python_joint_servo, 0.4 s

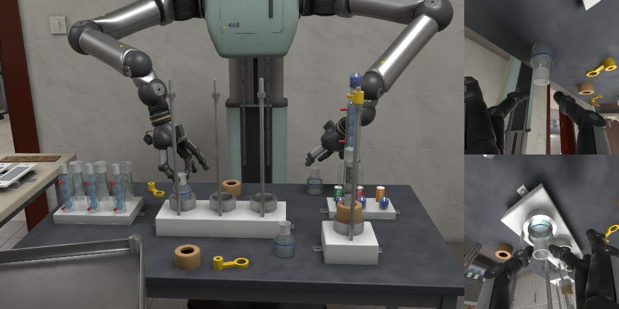R joints 67 49 -86 102 -60 -12 -14, 526 -170 145, 15 30 -94, -86 50 2, 21, tips 0 -20 145, 23 78 145, 0 18 146, -23 78 145. L joints 81 58 -125 111 -47 23 -86, 279 203 111, -46 -48 -74, 72 -69 0, 38, tips 0 29 145, 23 -101 131, 0 -27 147, -23 -101 131. Torso joints 793. Base. Camera 1784 105 611, -95 -10 -31, -10 99 -3
right.servo_j([1.177, 0.859, -1.503, 1.785, -1.052, -0.212, -0.238])
right.gripper.move(0.021)
right.move_thumb(0.000, -0.020, 0.145)
right.move_index(0.023, 0.078, 0.145)
right.move_middle(0.000, 0.018, 0.146)
right.move_ring(-0.023, 0.078, 0.145)
left.servo_j([1.409, 1.005, -2.174, 1.931, -0.829, 0.404, -1.494])
left.gripper.move(0.038)
left.move_thumb(0.000, 0.029, 0.145)
left.move_index(0.023, -0.101, 0.131)
left.move_middle(0.000, -0.027, 0.147)
left.move_ring(-0.023, -0.101, 0.131)
torso.move(0.793)
base.move(0.000, 0.000, 0.000)

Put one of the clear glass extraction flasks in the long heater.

right.servo_j([1.164, 0.856, -1.508, 1.773, -1.035, -0.219, -0.252])
right.gripper.move(0.027)
right.move_thumb(0.000, -0.024, 0.145)
right.move_middle(0.000, 0.022, 0.146)
right.move_ring(-0.023, 0.079, 0.145)
left.gripper.move(0.039)
left.move_index(0.023, -0.104, 0.128)
left.move_ring(-0.023, -0.104, 0.128)
